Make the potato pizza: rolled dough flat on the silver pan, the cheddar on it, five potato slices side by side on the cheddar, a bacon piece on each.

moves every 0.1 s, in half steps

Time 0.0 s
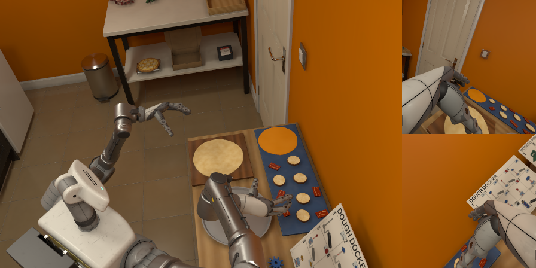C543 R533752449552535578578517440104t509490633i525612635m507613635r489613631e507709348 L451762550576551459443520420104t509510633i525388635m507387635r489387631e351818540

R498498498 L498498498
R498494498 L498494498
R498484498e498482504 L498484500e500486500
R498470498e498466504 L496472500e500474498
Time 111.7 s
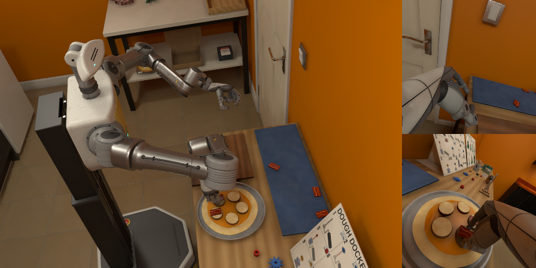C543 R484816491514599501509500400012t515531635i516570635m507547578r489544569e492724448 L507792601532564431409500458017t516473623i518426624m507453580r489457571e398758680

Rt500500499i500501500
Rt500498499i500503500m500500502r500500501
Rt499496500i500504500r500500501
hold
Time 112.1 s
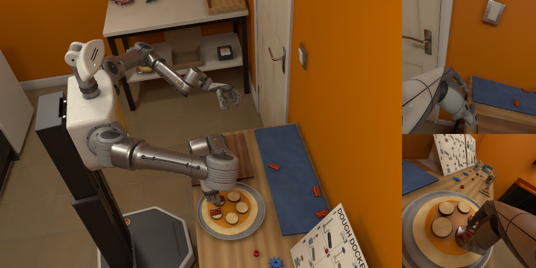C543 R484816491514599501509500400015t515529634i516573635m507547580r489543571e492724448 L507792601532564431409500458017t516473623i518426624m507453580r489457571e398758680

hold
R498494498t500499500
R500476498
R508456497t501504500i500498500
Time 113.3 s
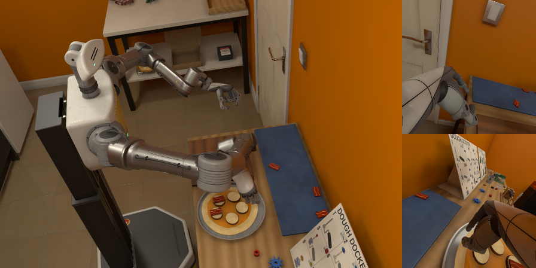C543 R522808482527596504516500401006t516534633i517567635m506547580r489543571e488711438 L507792601532565431409500458017t516473623i518426624m507453580r489457571e398758680

R628498467503492484500m500500499
R628498467503492482500m500500499
R628498467503492482500
R626498467501492484500
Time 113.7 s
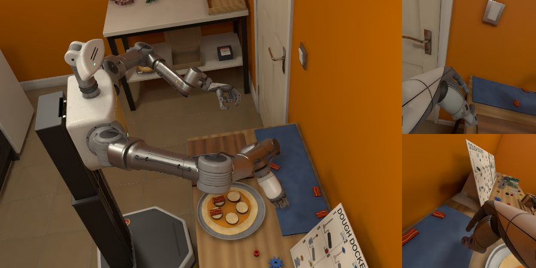C543 R552807475537593507521499402005t516535634i517566635m507547579r489543570e488713438 L507792601532565431409500458017t516473623i518426624m507453580r489457571e398758680

R618502470501492484500
R606510472503492484500
R587522476503494486500r500500499
R567534483501494488500
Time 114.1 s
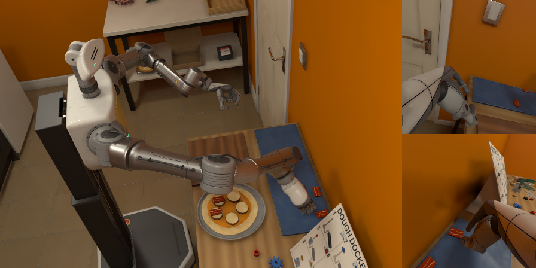C543 R575810469544589510526498403005t516535634i517566635m507547578r489544570e490719442 L507792601532565431409500458017t516473623i518426624m507453580r489457571e398758680

R547536487499496490500
R532534492501496492500
R514520495
hold
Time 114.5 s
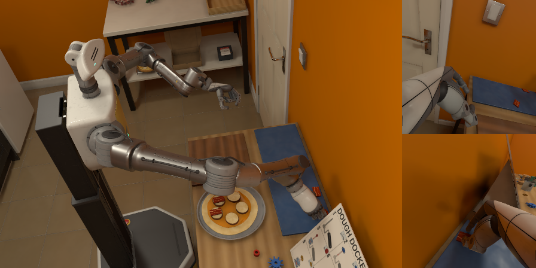C543 R583816467548587512528498404005t516535634i517566635m507547578r489543569e491725445 L507792601532565431409500458017t516473623i518426624m507453580r489457571e397758680

R498498500500500498500
hold
R500500502
R508504503
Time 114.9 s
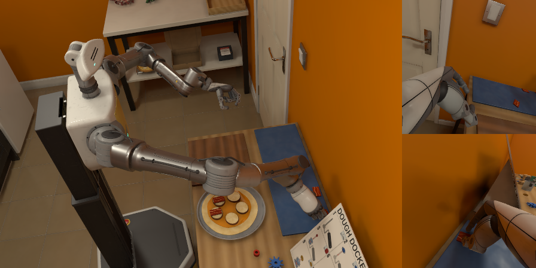C543 R583816467549587512528497404005t516535634i517566635m507547578r489543569e491726445 L507792601532565431409500458017t516473623i518426624m507453580r489457571e397758680

R515506507
R513510507
R506512504
R500508500500500498500
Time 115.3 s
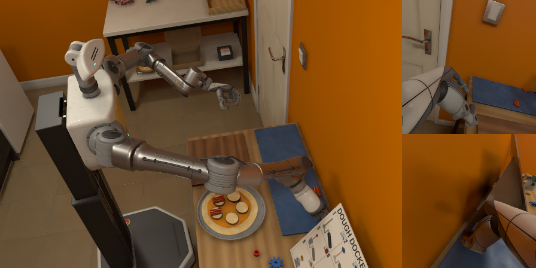C543 R586819468548587512528497404005t516535634i517566635m507547578r489543569e492728449 L507792601532565431409500458017t516473623i518426624m507453580r489457571e398758680

R494500500
R474500500
R452500501500502500500
R438500502500506500500
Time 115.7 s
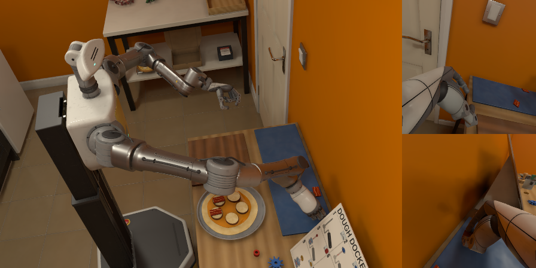C543 R581819469549586512528497404005t516535634i517566635m507547578r489543569e491727446 L507792601532564431409500458017t516473623i518426624m507453580r489457571e397758680

R434500503500508500500
R434500505500510500500e497488490
R434500503500512502500e497490492
R434500505500512502500e498494494
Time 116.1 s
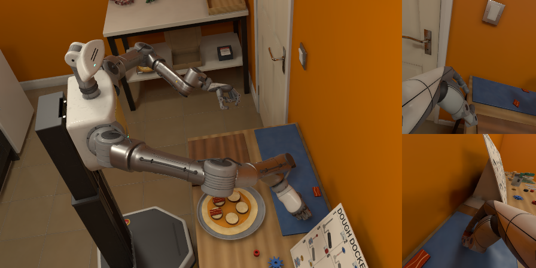C543 R570819469550586509522497403005t516535634i517566635m507547578r489543569e490723442 L507792601532564431409500458017t516473623i518426624m507453580r489457571e398758680

R434500503500514502500e498496494
R434502503500514502500e500498500
R434500505500512500500
R434500505500510500500
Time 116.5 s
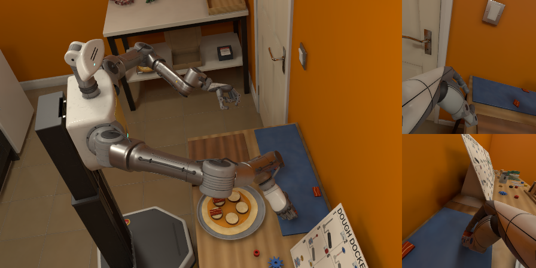C543 R555819470551586504513498401005t516535634i517566635m507547578r489543569e489722440 L507792601532564431409500458017t516473623i518426624m507453580r489457571e398758680

R436500502498508502500
R438502500498506502500
R442502502
R462500501
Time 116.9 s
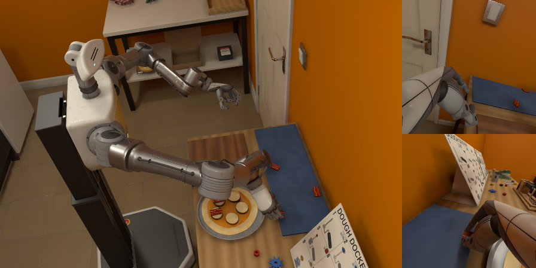C543 R543819471551586502509497400005t516535634i517566635m507547578r489543569e488721438 L507792601532564431409500458017t516473623i518426624m507453580r489457571e398758680

hold
R496500498t500498500i500502500r500500501
Rt499495501i499505501m500500501r500500502
R498498500t499493501i499507501m500500502r500500502
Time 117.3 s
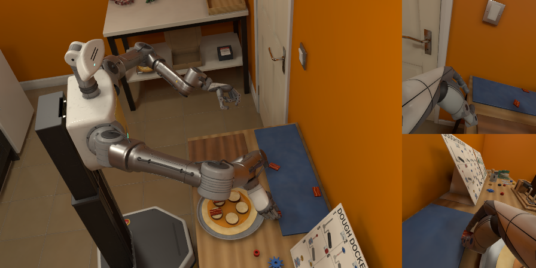C543 R541819471550586502509497400007t516534634i517568635m507547579r489543570e488721438 L507792601532564431409500458017t516473623i518426624m507453580r489457571e398758680

Rt499493501i500507501
Rt499493501i500504500
Rt499494500
R498500500500500502500i500499499
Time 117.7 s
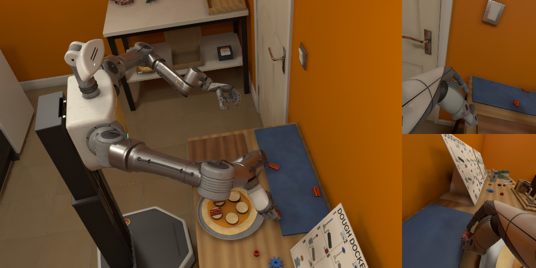C543 R541819471550586502509497400015t515530634i517574636m507547580r489543571e488721438 L507792601532564431409500458017t516473623i518426624m507453580r489457571e398758680

R496500500501500510500t499494501i499500500
R494498498501500520500t499494501i500501500
R494498498500500528500
R494496498498500532500
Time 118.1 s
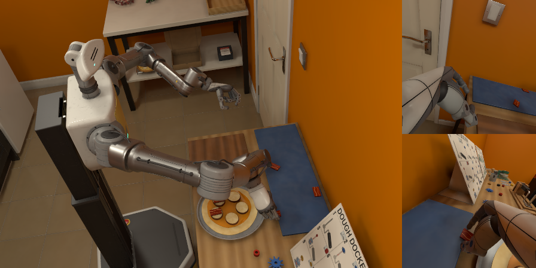C543 R540819471539592502509498400020t514524635i517574635m507547580r489543571e488720437 L507792601532564431409500458017t516473623i518426624m507453580r489457571e398758680

R494498500500500532500t500502500
R494500500500500530500t501503500
R496508500500500522500t501503500
R496514500499500512500
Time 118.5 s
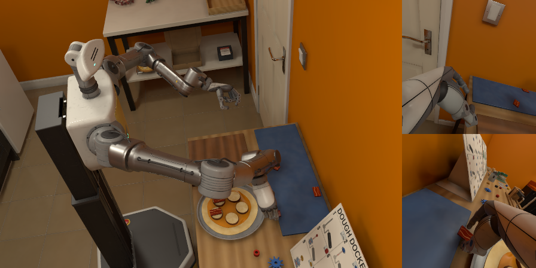C543 R538820471520598501509500400018t514526635i517574635m507547580r489543571e488720438 L507792601532565431409500458017t516473623i518426624m507453580r489457571e398758680

hold
R498504500
hold
Rt501504500i500497500
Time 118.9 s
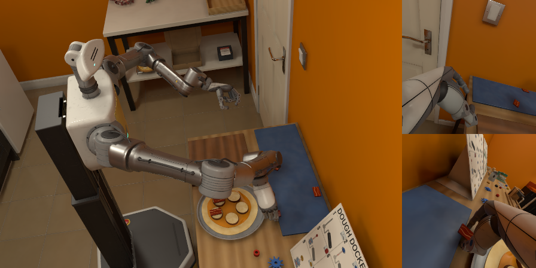C543 R538821471518598501509500400018t515527634i517574635m507547580r489543571e489721439 L507792601532564431409500458017t516473623i518426624m507453580r489457571e398758680

Rt500502500i499499500
R498500498500500500500t500503500i499499500m500500499r500500499
Rt501503499i500499499m500500498
Rr500500499
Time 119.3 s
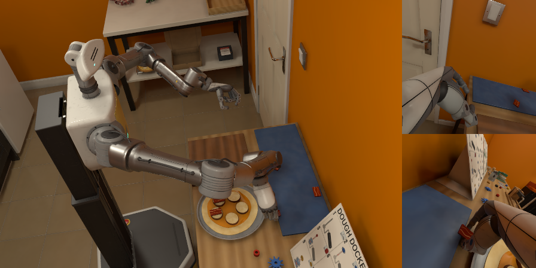C543 R538821471518598501509500400015t515528635i516573635m507547580r489543571e489721439 L507792601532564431409500458017t516473623i518426624m507453580r489457571e398758680

Ri500499500r500500499
hold
hold
hold
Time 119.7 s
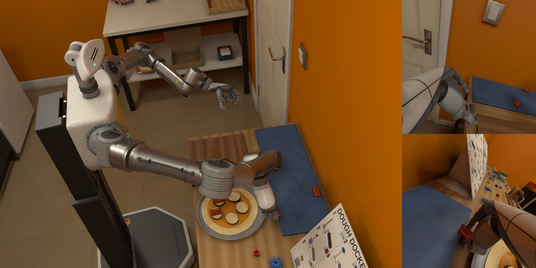C543 R538821471518598501509500400013t515530634i516572635m507547578r489543569e489721439 L507792601532564431409500458017t516473623i518426624m507453580r489457571e398758680

hold
R498478500
R494456498
R482444497
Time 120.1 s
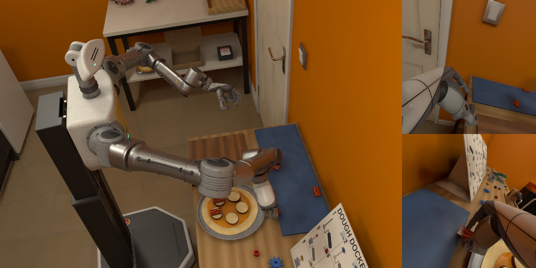C543 R537816471518598501509500400013t515530634i516572635m507547578r489543569e488718438 L507792601532564431409500458017t516473623i518426624m507453580r489457571e398758680

R464452497
R436468497500500502500
R409484494
R397494493500500504500
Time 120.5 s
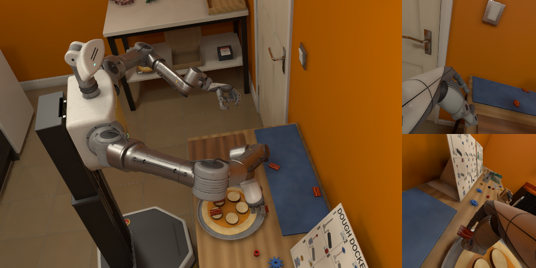C543 R523810470518598502509500400013t515530634i516572635m507547578r489543569e485713432 L507792601532564431409500458017t516473623i518426624m507453580r489457571e398758680

R395496493
R395496493498502504500e489496481
R397498493498502504500e493496490
R411506494
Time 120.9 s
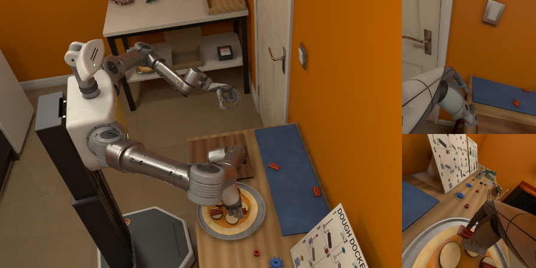C543 R503810469516599501509500400013t515530634i516572635m507547578r489543569e482711427 L507792601532564431409500458017t516473623i518426624m507453580r489457571e398758680

R433516495500500504500
R462528497
R482534499
R494524500
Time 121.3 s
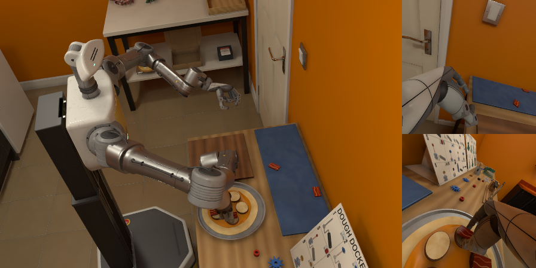C543 R496815468515599501509500400013t515530634i516572635m507547578r489543569e482715427 L507792601532565431409500458017t516473623i518426624m507453580r489457571e398758680

R498508500500500502500
hold
R498498498
hold
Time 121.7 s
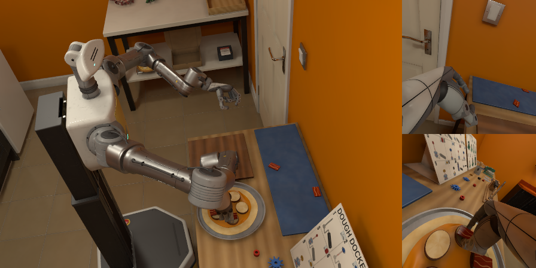C543 R496816468514599501509500400013t515530634i516572635m507547578r489543569e482716427 L507792601532564431409500458017t516473623i518426624m507453580r489457571e398758680

hold
hold
hold
Rt500499500
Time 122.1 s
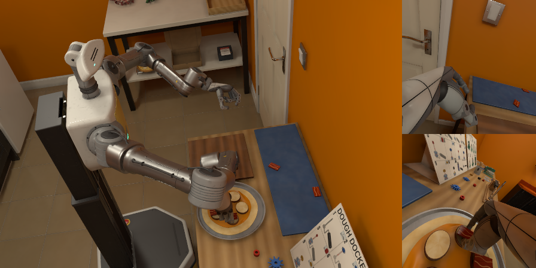C543 R496816468514599501509500400013t515530634i516572635m507547578r489543569e482716427 L507792601532565431409500458017t516473623i518426624m507453580r489457571e398758680

Rt500497500i500502500m500500501r500500501
Ri500503500m500500502r500500502
R498492500t500497500
R500470502
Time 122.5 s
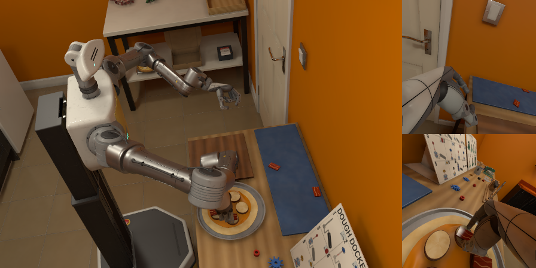C543 R496815468514599501509500400017t515527634i516574635m507547580r489543571e482715427 L507792601532565431409500458017t516473623i518426624m507453580r489457571e398758680

R507452514498504496500t500501500i500498500
R531458546497516492500t501504500i500496500
R558476582495526486500i500496500
R578492605493532484500t501503501i500495500
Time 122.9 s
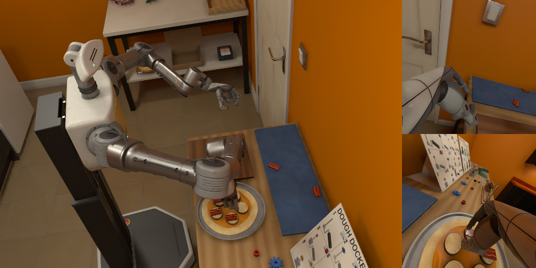C543 R505808479520598497496497400012t515530634i517571635m507547580r489543571e486714435 L507792601532565431409500458017t516473623i518426624m507453580r489457571e398758680

R582498615493536482500t500503501i500495500e556528634
R582498615495536480500t500503500i500496500e546514645
R580496613494536478500e535500656
R582498613494536478500i500498500m500500499r500500499e523510659
